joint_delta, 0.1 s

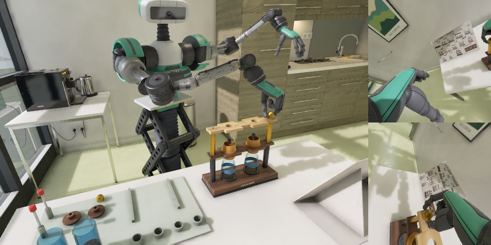R joints 74 4 -66 75 44 -74 34, 557 124 1019, -1 -1 -100, 87 50 -1, 8, tips -1 31 124, 31 62 125, 7 45 69, -10 41 62, -22 41 56. L joints 88 98 -56 103 93 -81 6, 410 489 1205, 0 0 -100, -100 1 0, 96, tips 15 12 123, 21 -106 124, 4 -106 125, -13 -107 122, -28 -104 102. Torso joints 307. Base. Camera 952 -597 1309, -74 55 -38, 62 79 -5

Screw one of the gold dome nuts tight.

R500500500500500500500492t512517498i492484495m500500499r500500500l501500499 B500500500
